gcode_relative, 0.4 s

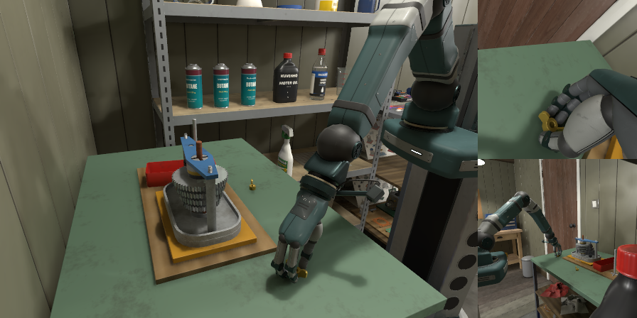R 561 375 795, 0 0 -100, 82 58 0, 21, tips 15 29 124, 24 65 125, 6 65 125. Camera 716 764 1176, -11 -92 -38, -99 12 1

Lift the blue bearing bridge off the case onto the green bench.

G91 G1 X0.3 Y-0.2 Z42.0 A0.0 B0.0 C0.0 S59.4
M100 (thumb) 0.0 -11.5 0.3
M100 (index) -0.1 12.6 -0.2
M100 (middle) 1.1 10.4 0.1
